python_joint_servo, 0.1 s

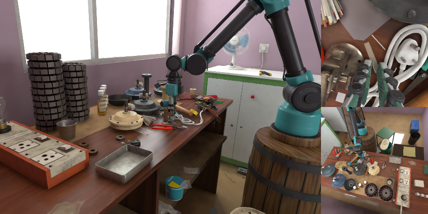R joints 26 26 139 0 90 12, 710 -282 787, 0 -1 -100, -61 -80 1, 11. Camera 1030 716 1152, -24 -92 -30, -97 24 4
arm.servo_j([0.447, 0.452, 2.423, -0.008, 1.569, 0.203])
arm.gripper.move(0.011)

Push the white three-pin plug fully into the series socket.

arm.servo_j([0.446, 0.463, 2.435, -0.008, 1.571, 0.204])
